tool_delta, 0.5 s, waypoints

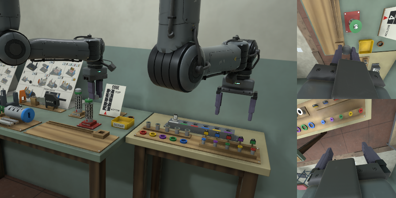R 300 250 754, 0 100 0, 90 0 -43, 94. L -216 279 994, 0 100 0, 62 0 78, 28. Base. Camera 1244, 1 27 96, 100 -5 0

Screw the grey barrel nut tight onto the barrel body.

R500500500 L565514481500500497472 B500500500
